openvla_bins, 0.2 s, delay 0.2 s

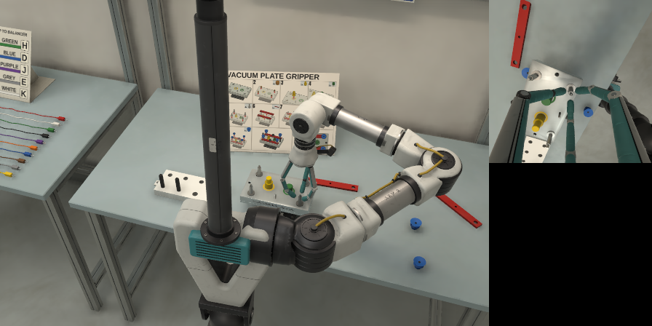R 172 96 1524, 1 74 67, -43 61 -66, 22, tips 0 -17 199, 16 9 199, -15 9 199. Base. Camera 1246, -2 -73 -68

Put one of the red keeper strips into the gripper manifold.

128 128 128 128 128 128 35 128 128 128 128 128 128 128 128 128 128 128 128
